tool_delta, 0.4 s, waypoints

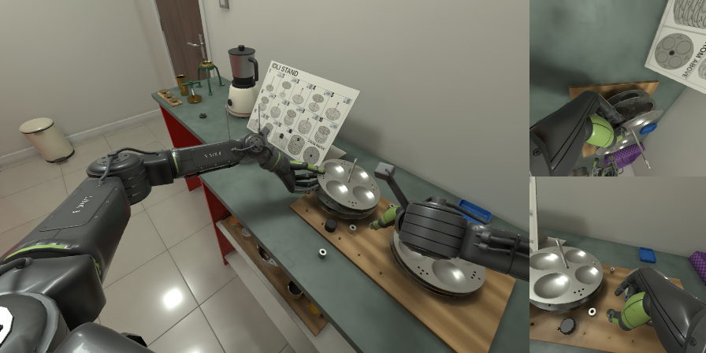R 273 432 304, -21 90 37, 88 1 47, 16, tips 15 25 124, 16 69 125, 6 44 74, -10 40 66, -22 39 60. L 161 439 471, 100 -1 -8, -1 -100 -3, 2, tips 16 -35 124, 22 -51 126, 6 -53 125, -12 -55 120, -27 -50 109. Base. Camera 544, 0 69 73, 100 0 0

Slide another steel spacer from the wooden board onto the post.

R509489551497498506501t500500500i500500500m500500500r500500500l500500500 L500500490500500500517t499504499i499487499m499489500r500492501l500486500 B500500500
